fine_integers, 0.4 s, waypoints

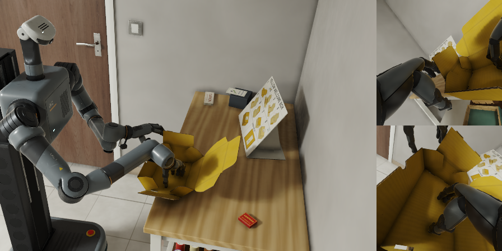R 587 5 799, 2 0 -100, 31 95 0, 72, tips 16 4 124, 28 91 125, 6 94 124, -17 94 121. L 490 179 862, 55 30 -78, -67 -40 -62, 79, tips 18 1 124, 28 -95 125, 6 -94 125, -17 -95 121. Base. Camera 753 -1262 1870, -7 85 -53, 99 12 6
58676,457,79860,4827,30888,24,7247,1562,359,12404,2759,9096,12524,560,9416,12422,-1685,9447,12119,49025,17879,86242,-21925,12618,-4653,7932,1759,127,12412,2797,-9491,12473,560,-9420,12499,-1686,-9451,12117,0,0,0

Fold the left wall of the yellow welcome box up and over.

58503,83,78125,4850,30980,15,7775,1670,46,12377,2822,9347,12498,560,9375,12426,-1669,9465,12118,49259,17131,86037,-21930,12674,-4575,7905,1782,54,12414,2771,-9461,12498,560,-9437,12500,-1690,-9498,12111,-7,1,-1
